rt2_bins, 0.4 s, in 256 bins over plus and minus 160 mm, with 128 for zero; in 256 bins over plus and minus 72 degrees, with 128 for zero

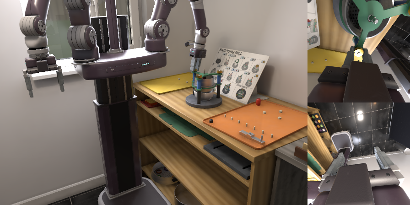R 272 -389 300, 0 0 -100, 0 -100 0, 94. L -2 475 191, -9 -17 -98, 17 -97 15, 28. Base. Camera 1229 -448 572, -83 42 -36, 47 88 -5

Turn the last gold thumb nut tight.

0 128 128 128 128 128 128 0 128 128 128 126 114 52 255 128 128 128
